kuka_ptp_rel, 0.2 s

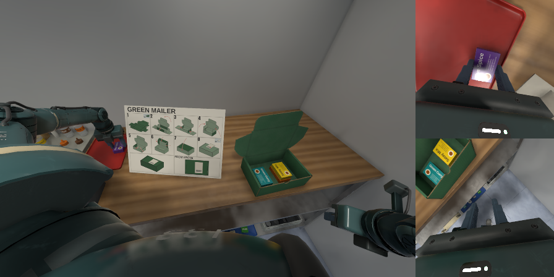R joints 16 36 -22 139 32 -108 39, 385 -205 143, 44 5 -90, 10 -99 -1, 32. L joints 72 81 -105 55 106 -54 15, 351 705 29, 9 10 -99, 69 -72 -1, 48. Torso joints 442. Base. Head 28 42. Camera 103 39 557, 66 35 -67, 47 -88 0

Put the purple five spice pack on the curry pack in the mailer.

L: PTP_REL {A1 0.00, A2 -0.01, A3 0.01, A4 -0.05, A5 0.03, A6 -0.02, A7 -0.04}
L: GRIP(45.1)
